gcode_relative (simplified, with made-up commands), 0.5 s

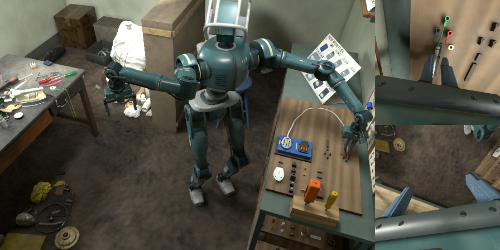R 164 -571 345, 0 0 -100, 0 100 0, 110. L 535 503 56, 1 0 -100, -66 -75 -1, 16. Base. Camera 1252 -659 1253, -68 25 -69, 35 94 0

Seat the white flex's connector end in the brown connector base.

T2 G91 G1 X3.6 Y1.5 Z-12.1 A1.2 B-1.0 C0.8 S15.6
